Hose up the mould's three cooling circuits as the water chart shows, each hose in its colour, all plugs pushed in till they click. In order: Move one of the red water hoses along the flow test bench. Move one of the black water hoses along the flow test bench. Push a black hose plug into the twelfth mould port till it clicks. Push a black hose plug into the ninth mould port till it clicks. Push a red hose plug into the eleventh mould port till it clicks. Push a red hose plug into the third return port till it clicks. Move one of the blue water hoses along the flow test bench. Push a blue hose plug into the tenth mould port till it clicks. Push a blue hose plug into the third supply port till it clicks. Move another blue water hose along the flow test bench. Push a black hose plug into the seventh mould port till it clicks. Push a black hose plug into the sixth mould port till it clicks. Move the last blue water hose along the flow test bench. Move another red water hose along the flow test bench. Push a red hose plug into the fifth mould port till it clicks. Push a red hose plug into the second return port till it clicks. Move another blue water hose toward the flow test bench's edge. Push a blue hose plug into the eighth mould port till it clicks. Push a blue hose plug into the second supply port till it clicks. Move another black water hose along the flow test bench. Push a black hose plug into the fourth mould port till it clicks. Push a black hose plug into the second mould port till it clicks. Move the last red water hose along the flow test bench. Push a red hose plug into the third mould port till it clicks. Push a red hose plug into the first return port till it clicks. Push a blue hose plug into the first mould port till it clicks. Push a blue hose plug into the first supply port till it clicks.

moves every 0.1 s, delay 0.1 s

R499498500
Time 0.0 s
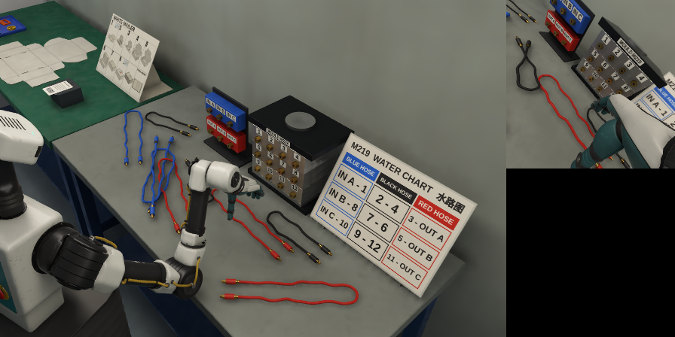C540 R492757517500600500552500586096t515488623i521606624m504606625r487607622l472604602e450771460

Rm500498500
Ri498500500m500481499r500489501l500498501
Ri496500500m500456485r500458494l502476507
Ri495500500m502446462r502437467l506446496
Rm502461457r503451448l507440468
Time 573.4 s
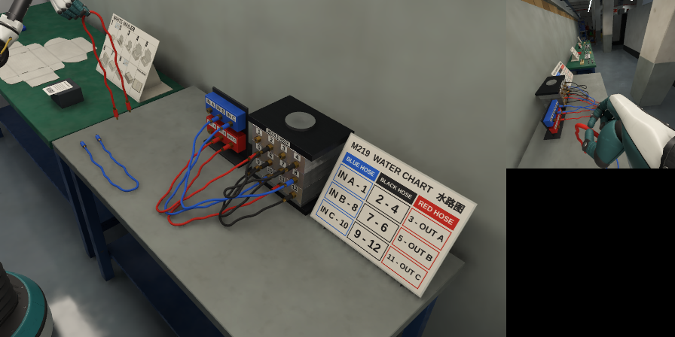C540 R366657639561576523535500407000t517534607i519551609m507545562r490543556l478542551e291674604

R510530507
R509529507
R506523505
R504516503
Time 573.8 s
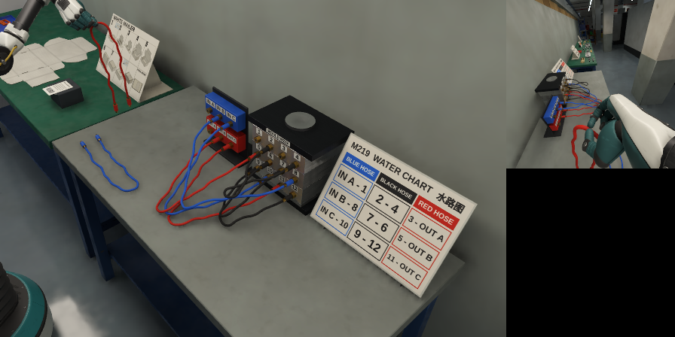C540 R371671642561576523536499407000t517534607i519551609m507545562r490543556l478542551e292681604

R502508501
R500504500501500500500
hold
hold
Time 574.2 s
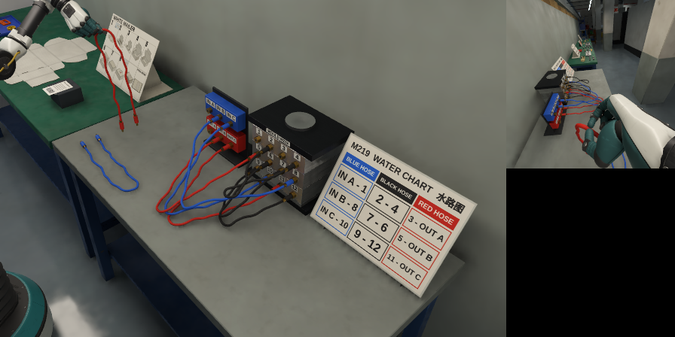C540 R373675643561576523535500406000t517534607i519551609m507545562r490543556l478542551e293683604

hold
R504513494
R510529489
R516542484499500501500
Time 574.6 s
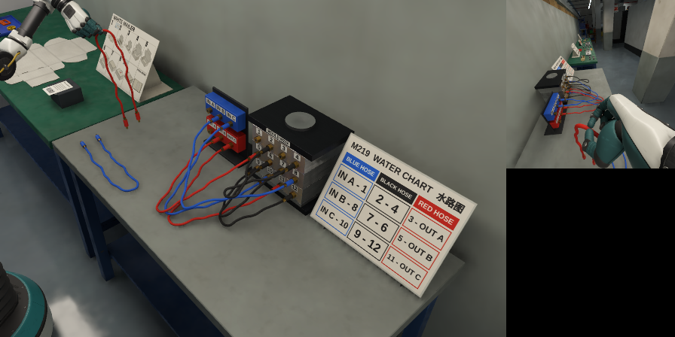C540 R374679642561576523535500406000t517534607i519551609m507545562r490543556l478542551e295690603

R518542481
R519543478
R519541475500501501500
R519538472
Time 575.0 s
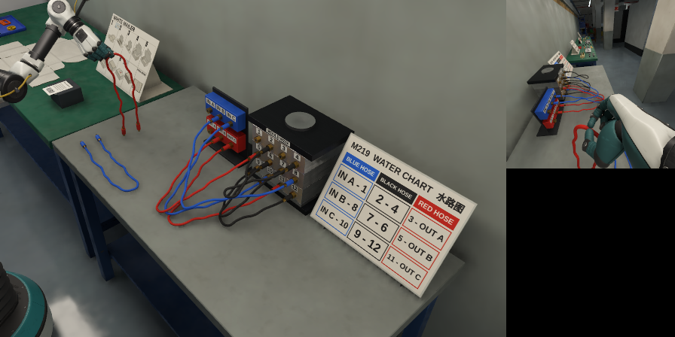C540 R382698634560576523535500406000t517534607i519551609m507545562r490543556l478542551e301708597

R521535469499500501500
R522532465t502516490i504484487
R523527462499500502500t501511493i502488491r500501499
R523523458t501510494i502489492
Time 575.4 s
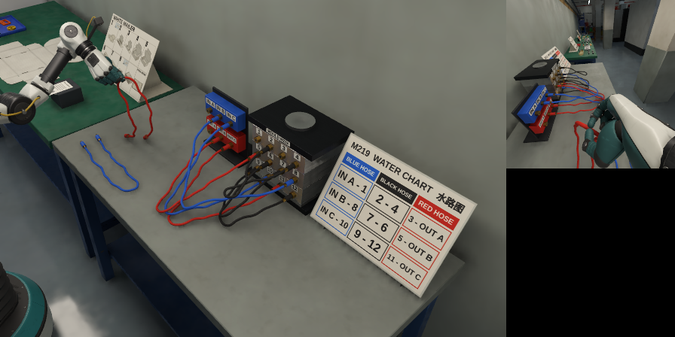C540 R392713620559578522535500406000t517534607i519551609m507545562r490543556l478542551e308721584

R522518456499500502500t501511494i502488492
R522518455499500502500t501510494i502489492
R523519456499500502500
R522521457499500502500
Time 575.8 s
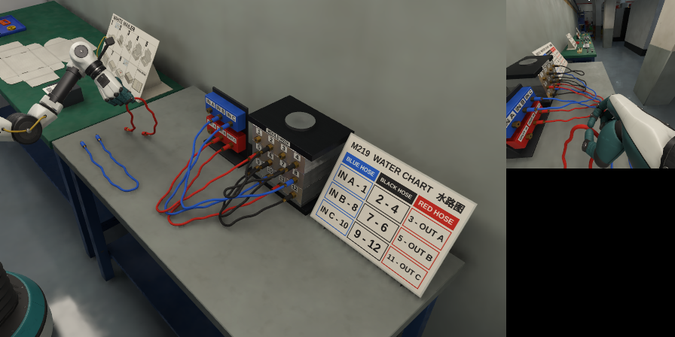C540 R402722602557580521535500406000t517534607i519551609m507545562r490543555l478542551e317728568

R522522457499500502500t501511494i502488491
R522523457499500502500t501513493i503486490r500500501
R521525458499500502500t502515491i504485488
R520526460499501503500t502517490i503483487
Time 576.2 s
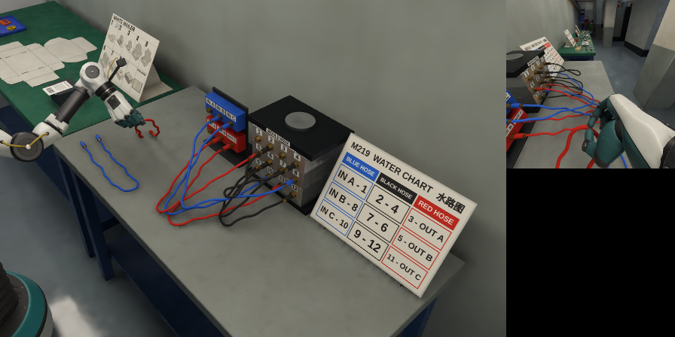C540 R412733584554582520536500407000t517534607i519551609m507545562r490543556l478542551e323730548

R520527461499501503500t502516491i504484488
R520528461499500503500t502517490i504483487
R520530461499500503500t502519488i504482485
R519533463499500503500t503520487i505480484
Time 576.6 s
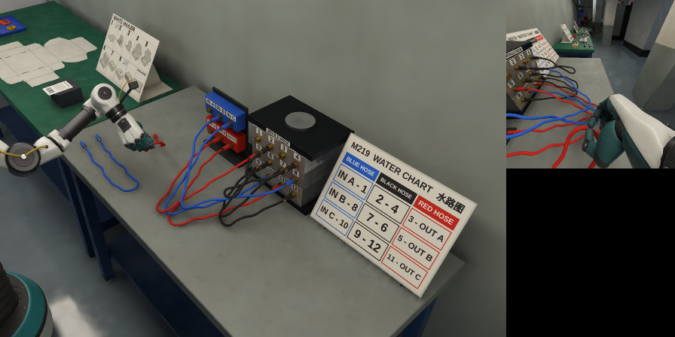C540 R421746568550584519535500406000t517534607i519551609m507545562r490543556l478542551e326729533

R517535466498500504500
R514538471498500504500
R512539477498500504500i505481484
R508537484498500503500
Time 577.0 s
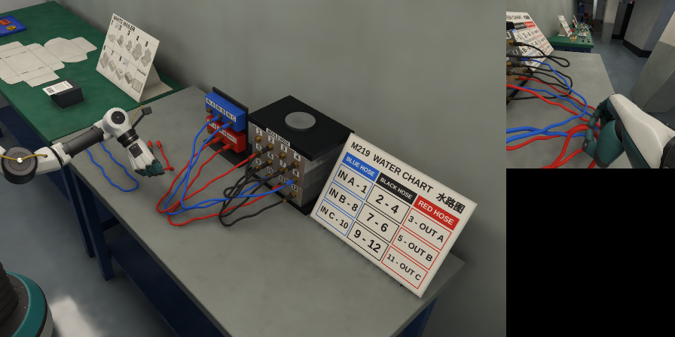C540 R428762554545587517535500406000t517534607i519551609m507545562r490543556l478542551e326729531

R504532490499500502500
R500525494499500502500
R499519497
R498509499t502519488i504482485r500500499
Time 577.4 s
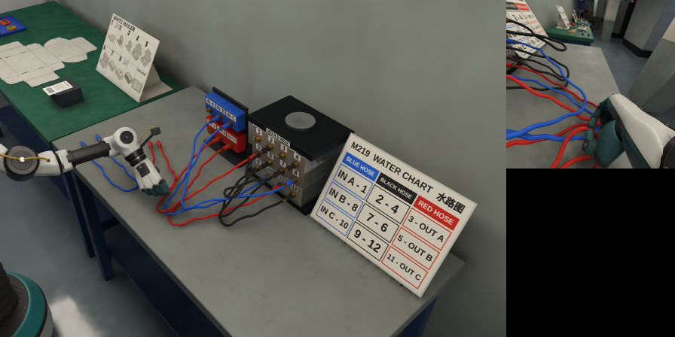C540 R431775550542590516535500406000t517534607i519551609m507545562r490543556l478542551e325731537

Rt501514492i503486489
Rt501510494i502489492
hold
hold
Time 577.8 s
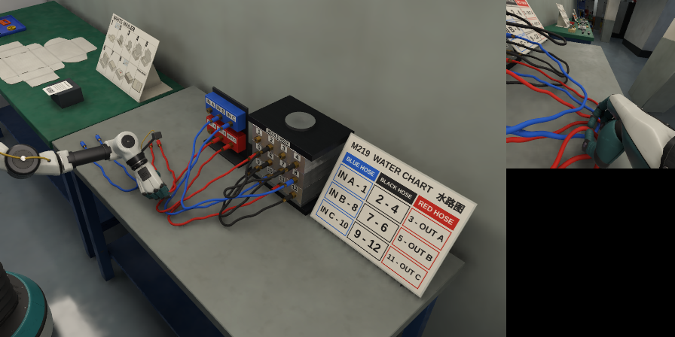C540 R431777550542589516535500406000t518534607i520551609m507545562r490543556l478542551e324731538

hold
Rt501508495i501491493m500500501r500500501l500500501
Rt500500498i499504497m500499505r500500503l500500503
R498498499t499490500i497518499m500497508r500498507l501498506
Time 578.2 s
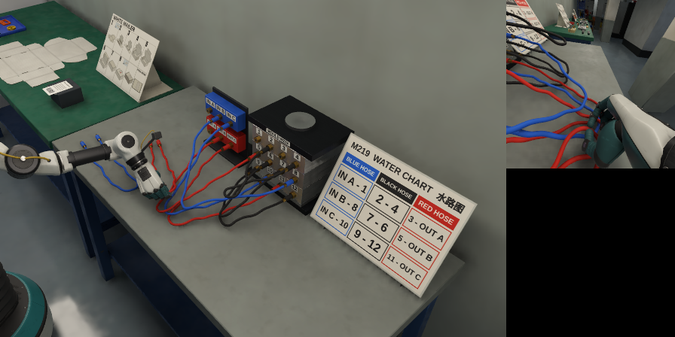C540 R431777550542589516535500406000t518534607i520552609m507545563r490543556l478542551e324731538

Rt499488500i497520499m500499507r500497508l501497507
Rt499488501i497518500m499500506l500499503
Rt500493501i499508500m499501505r500499503l500500502
Rt500497500m500500503r500500502l500500502
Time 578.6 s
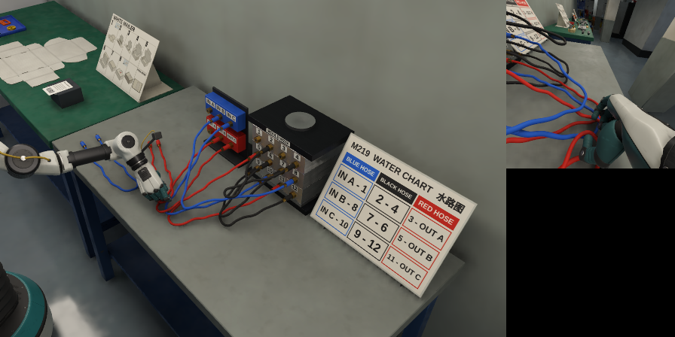C540 R431777550542590516535500406022t516521607i516574608m506543572r490540565l478540557e325731538

Rt500499499
hold
R497498500
Rl501500500
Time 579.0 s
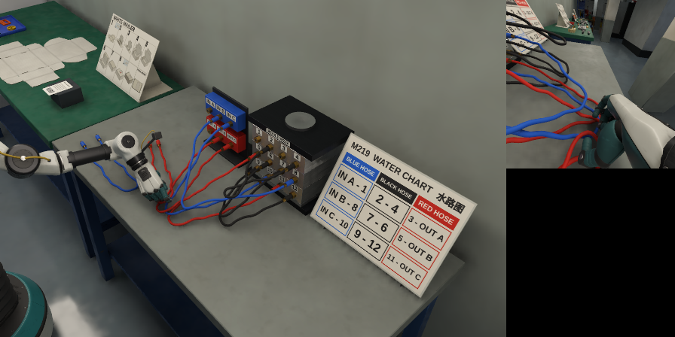C540 R431777550542589516535500406025t517520606i516575608m506543574r490540566l478539559e324731538

hold
R498498499
hold
hold
R497495499
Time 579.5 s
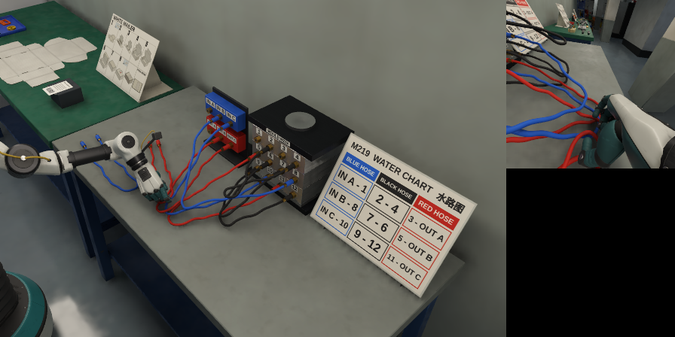C540 R431778550542590516535500406025t517520606i516575608m506543574r490540566l479539559e324731538

R497491499
R497488499
R497484499
R498479499
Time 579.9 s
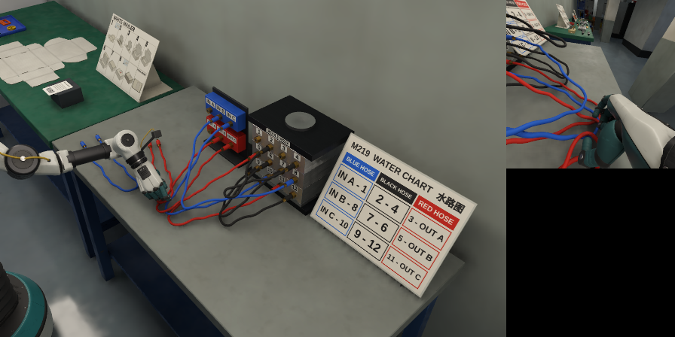C540 R430775550542589516535500406025t517520606i516575608m506543574r490540566l479539559e325730536

R498474499
R498472499
R498476499
R498487499
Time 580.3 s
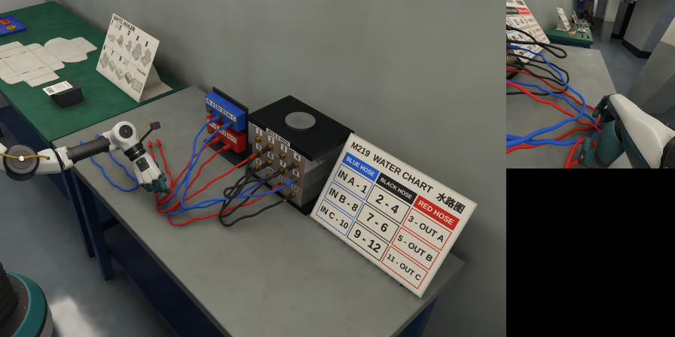C540 R431765550542589516535500406025t517520606i516575608m506543574r490540566l479539559e327727533

hold
hold
R490493509t500505500i500495500
R481489520500498500500t501510500i501495500
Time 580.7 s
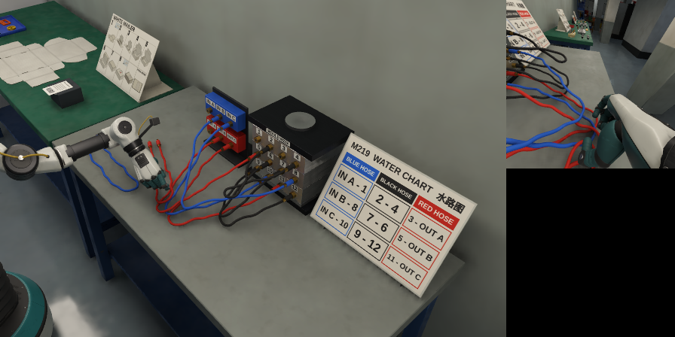C540 R430763550542590515535500406024t517520606i516574608m506543574r490540566l479539559e327727532

R472490530500495500500i501495500
R467495536500492500500t500501500i500495500
R465498539500488500500t500498500i500495500
R464499541500486501500t500499500
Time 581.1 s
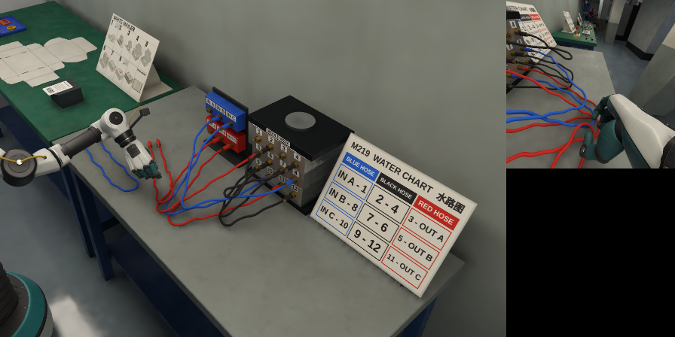C540 R419761564541589519543499410013t517527606i517567608m506543574r490540566l479539559e324732528

R464499541500485501500t500502500
R464499541500483501500t500501499i500498499
R465498541500482501500t500503498i501495498m500500498r500500498l500500499
R465499541500482501500t500501500i500499500m500501500r500500499l500499500
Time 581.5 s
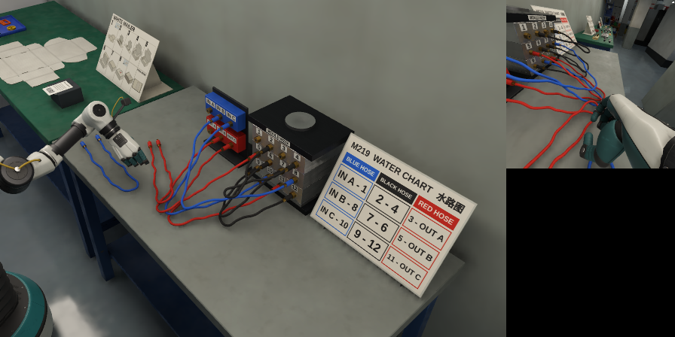C540 R404761581535590527562499422011t517528606i518564607m506543574r490540566l479539559e320738528

R467498539500482500500t500503500i500498500m500500499r500500499l500500499
R469498537500481500500t500500501i499502501m500500501r500500501l500500501
R471498535500481500500i500502500
R470498536500481501500
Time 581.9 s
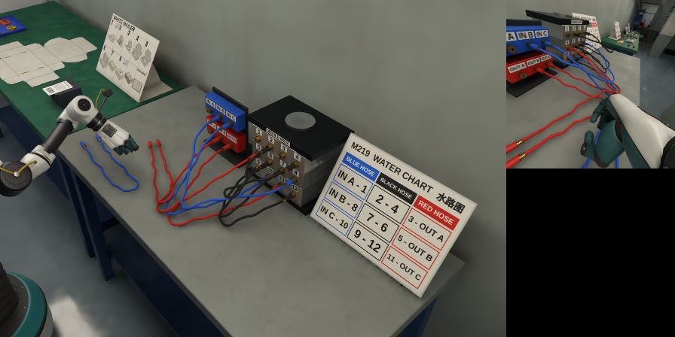C540 R391761598526590535581499441008t517530606i518563608m507543573r490540566l479539559e315744533

R469498536500482501500i500501500
R469498537500482500500
R469499537500482500500
R470499536500482500500
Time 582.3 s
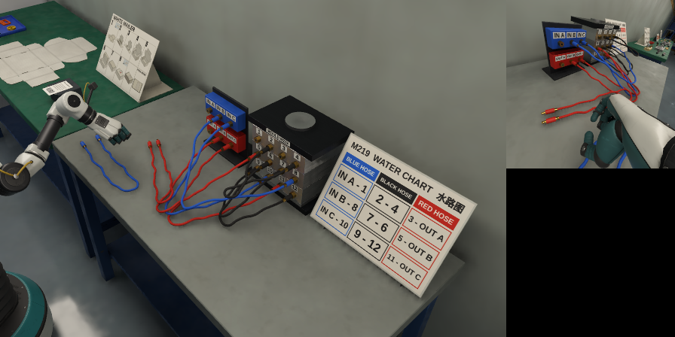C540 R378761614515591540593500464010t517530606i518565608m506543574r490540566l479539560e308750541

R470498536500481500500
R470498536500481500500
R468498538500482500500
R466499540500482500500
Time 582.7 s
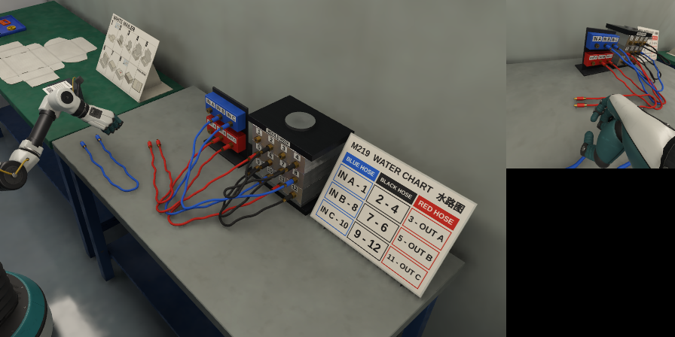C540 R366761630504591542600500491010t517530606i518565608m506543574r490540566l479539560e300754551

R464499542500482500500
R465498542500483500500
R465499542500483500500
R465499541500484500500
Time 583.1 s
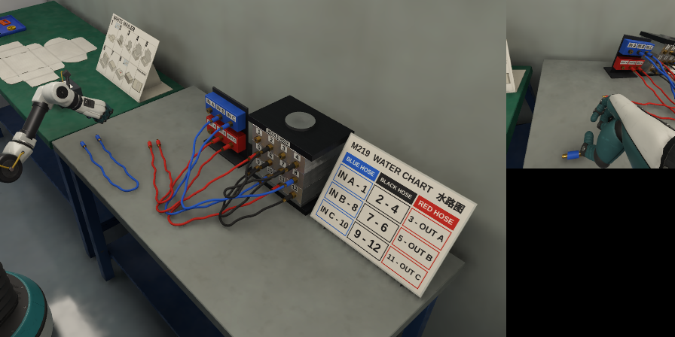C540 R351761648493591541599500516010t517530606i518565608m506543574r490540566l479539560e290755565

R465500541500486500500
R466499540500489500500
R469501536500493500500
R474501529
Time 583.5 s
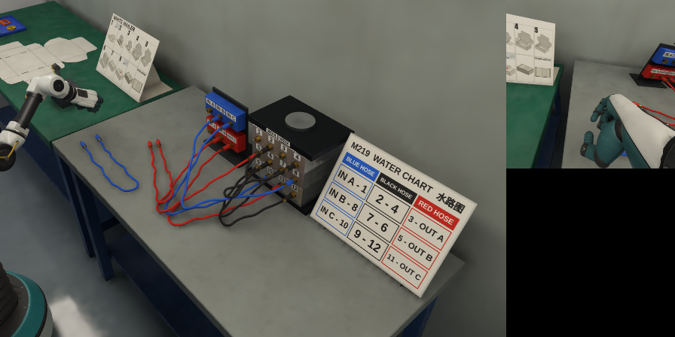C540 R337762665486591538594500534010t517530606i518565608m506543574r490540566l479539560e280752578

R484500516500499500500
hold
hold
hold
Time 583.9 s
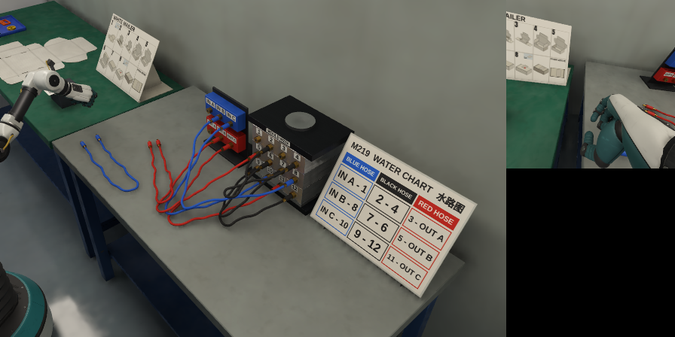C540 R332762671485591538593500536010t517530606i518565608m506543574r490540566l479539560e277751581

hold
hold
R499499500
hold
hold
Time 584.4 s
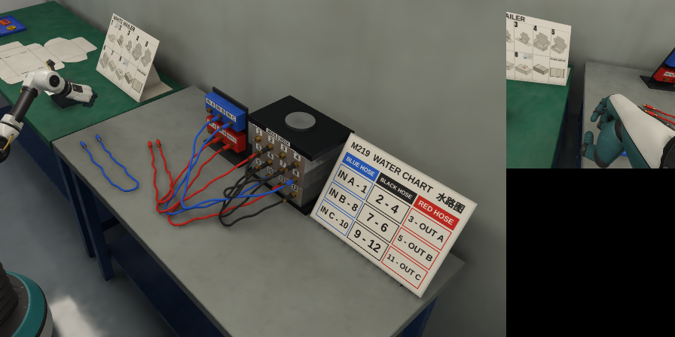C540 R332763671485591538593501536010t517530606i518565608m506543574r490540566l479539560e277751581

hold
B500499500
B499495501
B497490502
B496485503
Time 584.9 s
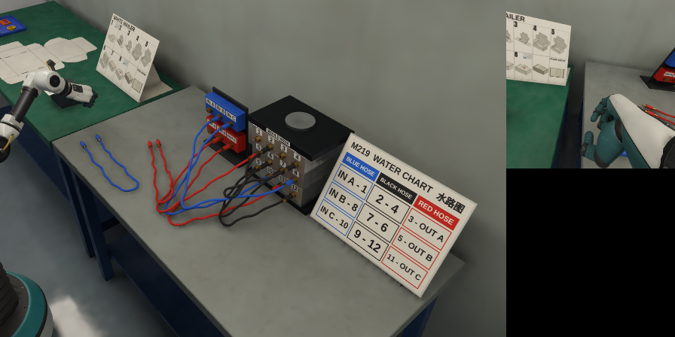C540 R332762671485591538593500536010t517530606i518565608m506543574r490540566l479539560e278751580

B495480504
B493475504
B492471505
B491467506
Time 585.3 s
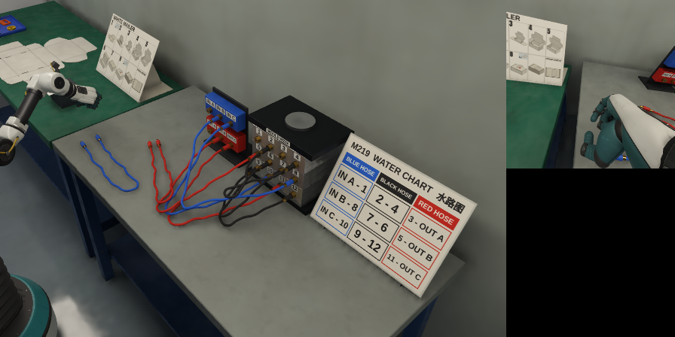C540 R339763667484591538593500537010t517530606i518565608m506543574r490540566l479539560e287751575

B490463507
B489458508
B489456508
B488453509
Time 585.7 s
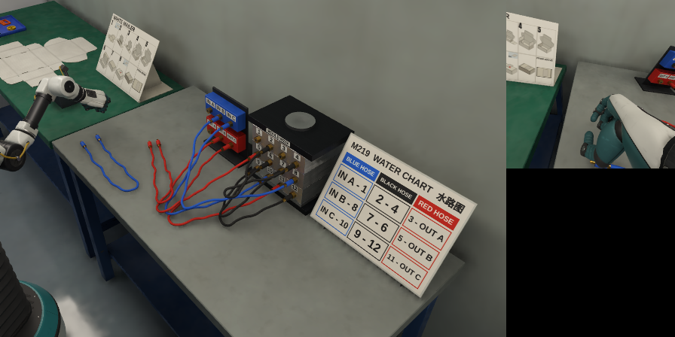C540 R350762660484591537592500539010t517530606i518565608m506543574r490540566l479539560e300751566

B487451509
B487450509
B487448510
B487448510
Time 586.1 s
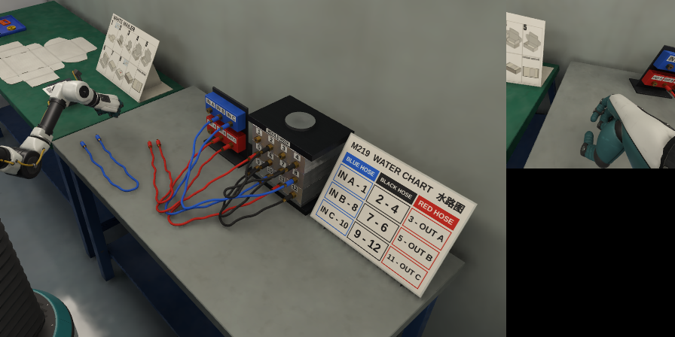C540 R365763651483591537591500542010t517530606i518565608m506543574r490540566l479539560e318751557

B486447510
B486448510
B487449509
B487450509
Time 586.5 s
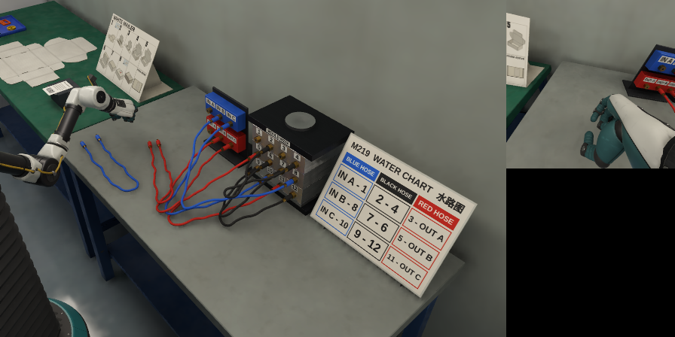C540 R380763643481591537590501544010t517530606i518565608m506543574r490540566l479539560e336751547

B488453509
B488455509
B489458508
B490461507
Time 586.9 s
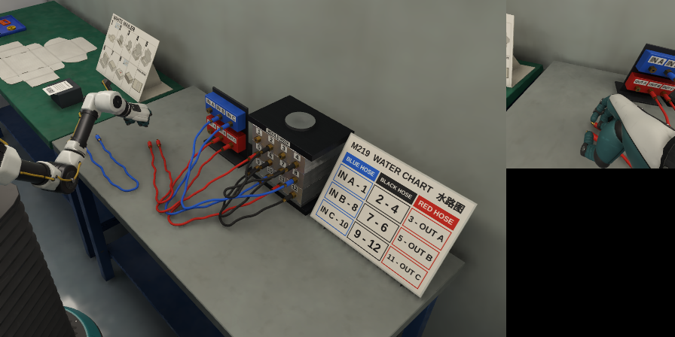C540 R395763636481591536589501547010t517530606i518565608m506543574r490540566l479539560e352751539

B491466506
B492470505
B493474505
B495479504
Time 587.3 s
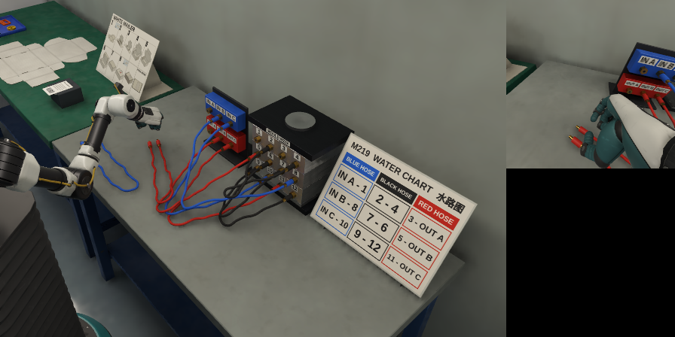C540 R405763631480591536588501548010t517530606i518565608m506543574r490540566l479539560e363751534

B496484503
B497490502
B498495501
hold
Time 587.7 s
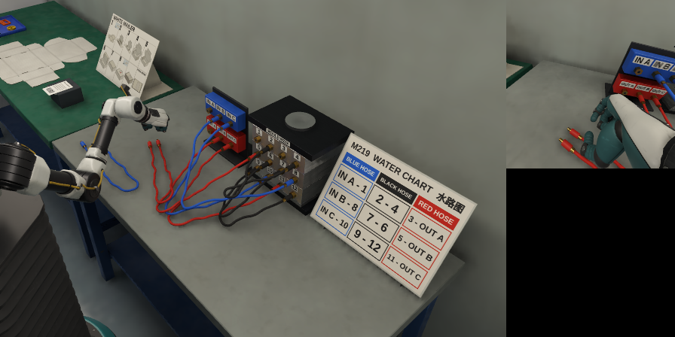C540 R409763629480591535587501549010t517530606i518565608m506543574r490540566l479539560e367751532

hold
hold
hold
hold
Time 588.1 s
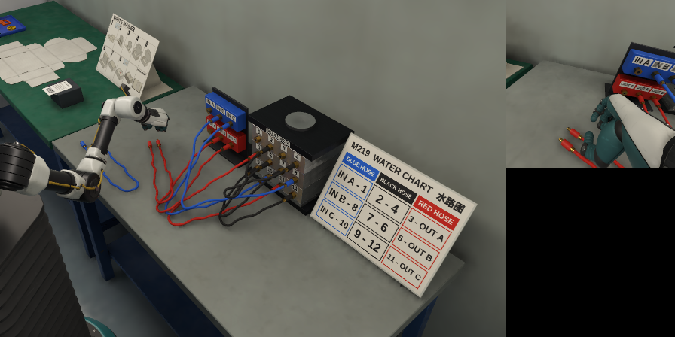C540 R409763629480591535587500549010t517530606i518565608m506543574r490540566l479539560e368751531

hold
hold
R499500500
R499511501
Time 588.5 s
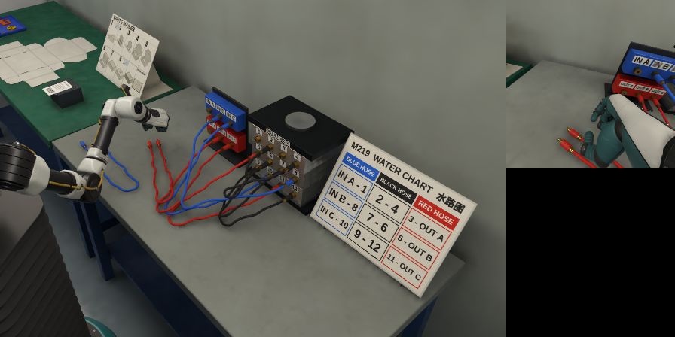C540 R409763629480591536587500549010t517530606i518565608m506543574r490540566l479539560e368751531

R499524503500500501500
R499531504499500501500
R500530505499501501500
R500530505499501502500
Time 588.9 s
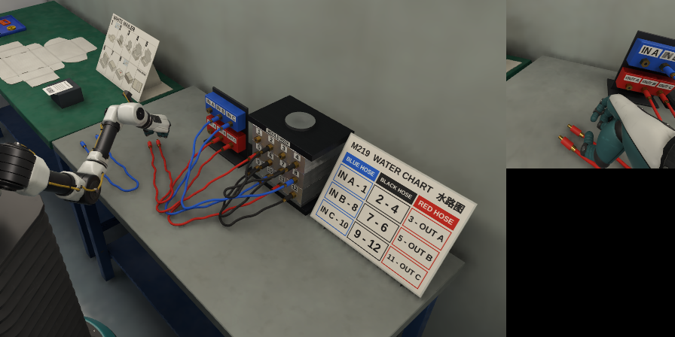C540 R410773630479591534587502549010t517530606i518565608m506543574r490540566l479539560e367752530

R499530505499501503500
R499527504498501503500
R499523504498501503500
R499516503499501502500
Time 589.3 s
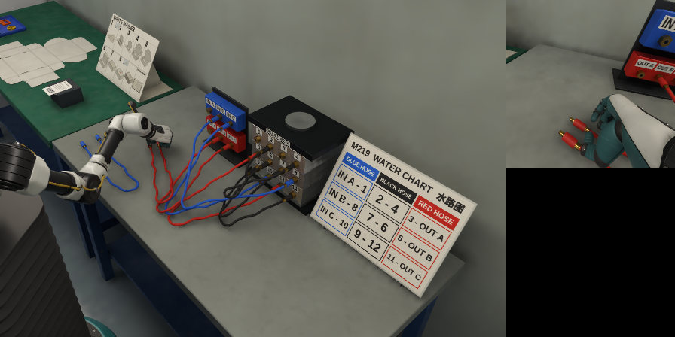C540 R410786632475591532588507547010t517530606i518565608m506543574r490540566l479539560e367751532

R499511501
R498505499
hold
hold
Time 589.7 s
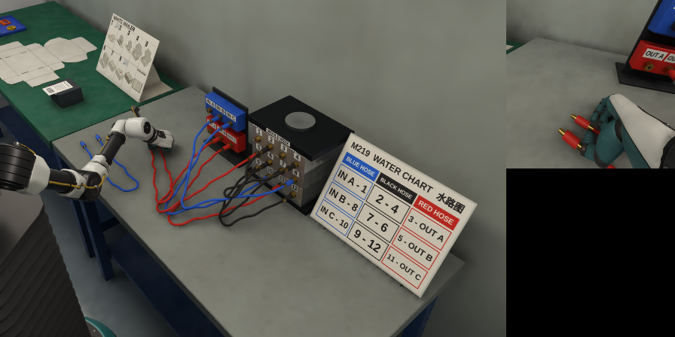C540 R410790633474591532588509547010t518529606i518565608m506543574r490540566l479539560e368750532

hold
hold
R499500499t500505500i501495500
R499499499
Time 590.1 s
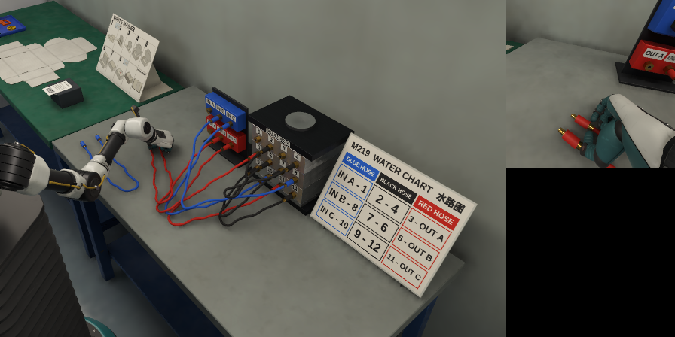C540 R410790633474591532588509547009t518530606i518564608m506543574r490540566l479539560e368750532

Ri500495500
Ri500495500
Ri500495500
Rt499499500i500499500
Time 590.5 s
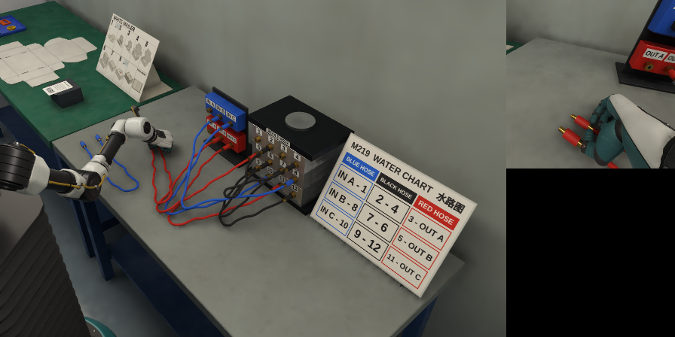C540 R410790633474591532588509547003t518533606i518558608m507543574r490540566l479539560e368750532

Rt500507497i501493496m500500499r500500499l500500499
R499498499t501514493i503487492m500500497r500500497l501500497
R499488498t502519489i504482488
R500475498m500500497r500500497l501501497
